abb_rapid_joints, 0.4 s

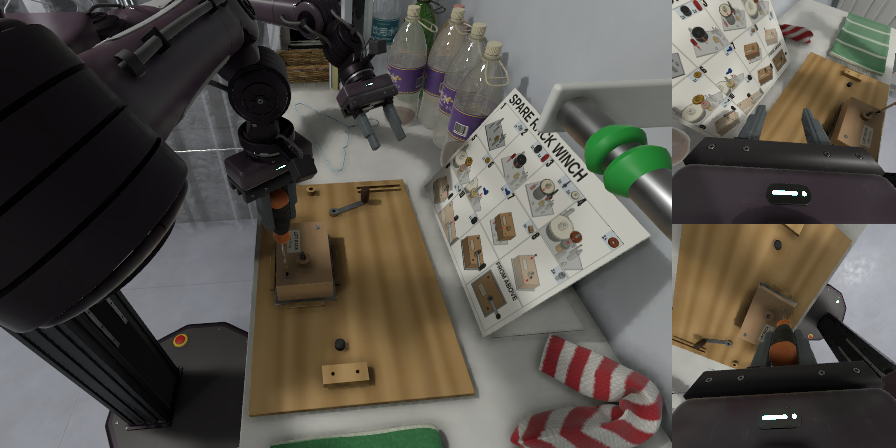R joints 126 26 -99 121 -79 31 60, 359 -51 226, 0 0 -100, -82 -58 0, 29. L joints 96 68 -94 105 -40 23 -105, 568 162 213, 36 -71 -60, -89 -45 0, 52. Torso joints 722. Base. Camera 411 -460 626, 6 69 -72, 100 -9 0
T_ROB_R: MoveAbsJ [126.1,26.0,-98.9,120.7,-79.3,31.4,59.7], vmax, fine, tool0;
T_ROB_R: g_MoveTo 29.0;
T_ROB_L: MoveAbsJ [95.8,68.0,-94.4,104.5,-39.7,22.6,-105.2], vmax, fine, tool0;
T_ROB_L: g_MoveTo 52.2;
Set_torso [722.2];
Set_base [0.0,0.0,0.0];

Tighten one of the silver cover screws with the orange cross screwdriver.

T_ROB_R: MoveAbsJ [124.9,26.7,-98.0,121.2,-80.0,30.3,70.5], vmax, fine, tool0;
T_ROB_R: g_MoveTo 0.0;
T_ROB_L: MoveAbsJ [95.9,68.0,-94.4,104.4,-39.7,22.6,-105.2], vmax, fine, tool0;
